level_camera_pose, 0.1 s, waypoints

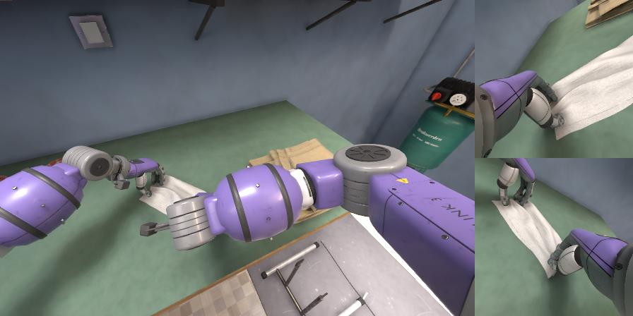R -90 472 261, -2 100 0, 3 0 100, 0, tips 15 49 121, 21 54 126, 3 54 126, -13 48 122. L -268 480 392, 1 100 1, -42 2 -91, 37, tips 15 -19 125, 21 -69 125, 4 -75 125, -12 -67 122. Base. Head -5 42. Camera 496, 0 67 74, 100 0 0
R478618315498600500503500600000t500500500i500500500m500500500r500500500 L433620348501600501458502409037t500500500i500500500m500500500r500500500 B500500500 E500500

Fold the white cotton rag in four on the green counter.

R478619316500599510507490599000t503515493i499485493m501491495 L433621348501600501457502410035t500499500m500501500r500501500 E496500
